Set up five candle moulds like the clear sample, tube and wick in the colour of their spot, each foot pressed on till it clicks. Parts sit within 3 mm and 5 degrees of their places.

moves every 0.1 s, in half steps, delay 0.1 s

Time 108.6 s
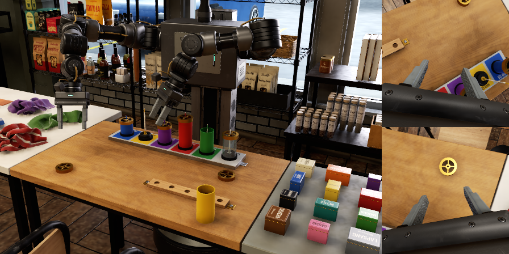C523 R394638571499593463400501505073e380563655 L469629571452586481462500593068e561555577

R485560427498536501500 L544506394496482508500
R484556436498534501500 L544506394496482508500
R488544453499526503500 L544506394496482508500e537518496
R495532472499516503500 L544506394496480506500
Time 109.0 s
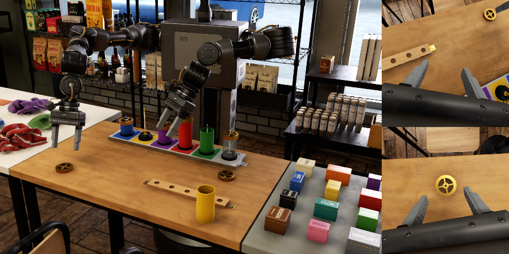C523 R391650556490593465405501530073e394572641 L478630549450582472450499587068e572560575

R498516488 L544504394494480506500
L544504394494482506500
R498498501 L544506396494482506500
L544506394494482506500
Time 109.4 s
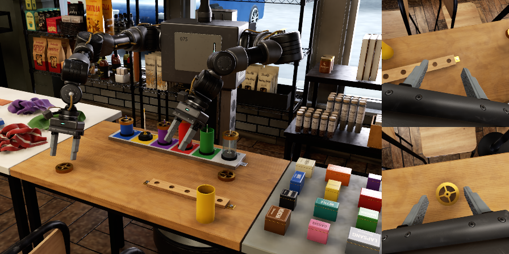C523 R390655553486593465407500537073e399576637 L487632527451579463439499580068e577564574

L544506394494482506500e499514498
L545506391494482506500
L544506394494480506500
L543508396493482504500
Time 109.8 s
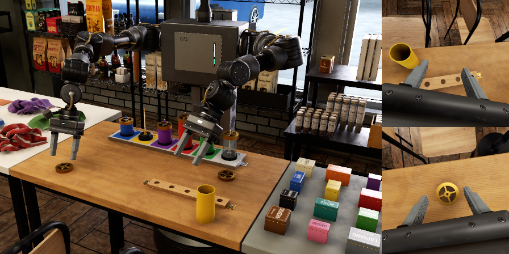C523 R390655553486593465407500537073e399576637 L496633505453575454430499571068e577568574

L540512402493482504500
L537514411493484504500
L525516438495488504500
L515514463
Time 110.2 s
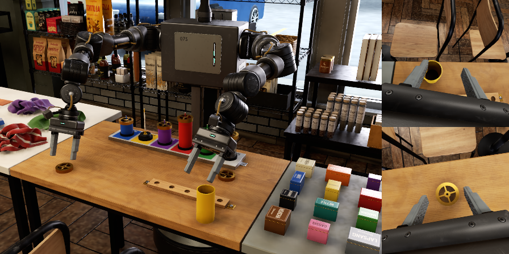C523 R390655553486593465407500537073e399576637 L504635487456572447422499563068e571575573

L505508484498496501500
hold
hold
hold
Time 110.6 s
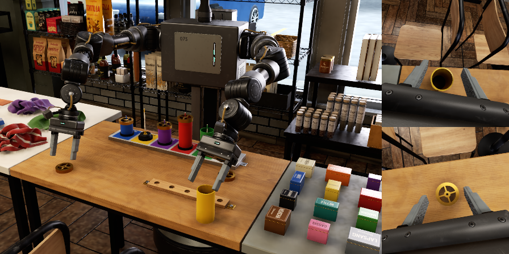C523 R390655553486593465407500537073e399576637 L507637479458571443420500560068e567578573

hold
R500516500 L503528501
R500534500 L503558501
R499546498 L503576501
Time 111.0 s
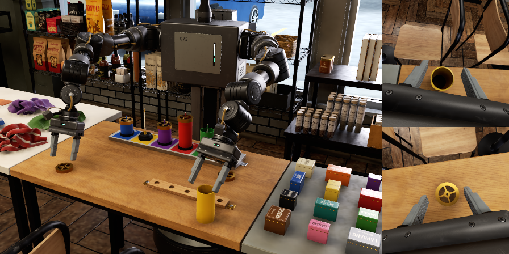C523 R390657553486593465407500537073e399577637 L507641480458571443420500559068e567579573

R499546498 L500574500
R500534500 L500554500
R501518502 L499532503
R501506502 L499510503
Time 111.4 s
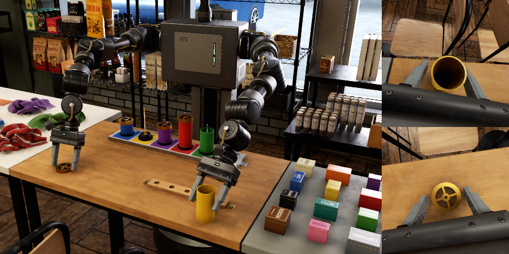C523 R390665552486593465407500537073e400583636 L507654479458571443420500559068e565588573

hold
hold
hold
L500498500500500500478
L500498500
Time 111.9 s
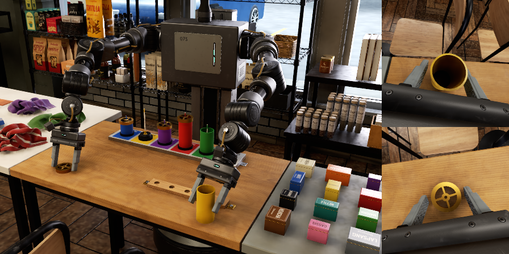C523 R390665552486593465407500537073e400583636 L507655480458571443420500559068e565589573

hold
hold
L500498500
L499486503500502500500
L495474510500504500495e516472497
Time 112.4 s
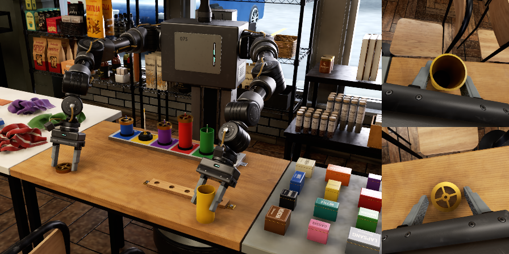C523 R390665553486593465407500537073e400583636 L507655480458571443420500559051e565589573

L483464537500506500500
L470462567500510500500
L461462590500514500500
L457466597500516500500
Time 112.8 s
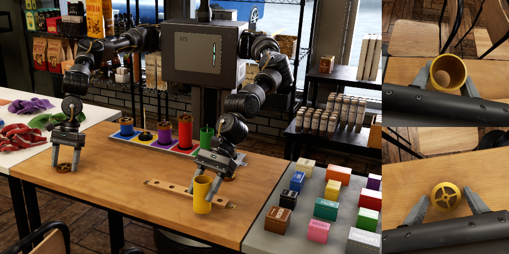C523 R390665552486593465407500537073e400583636 L504649486456571445422500563051e572583573

L455468602500516500500
L454470605500516500500e528466503
L454470605500516500500
L454472605502516499500
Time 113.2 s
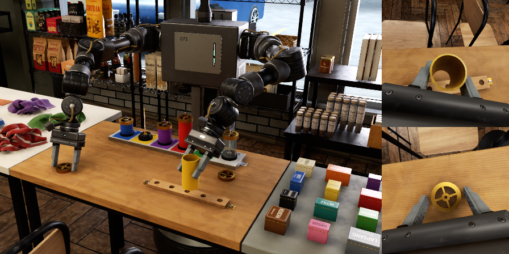C523 R390665552486593465407500537073e400583636 L496643504451570449428500570051e581576573

L454472605502516499500
L456472604502516499500
L454472605500516500500e492474503
L454472605500516500500e482470502
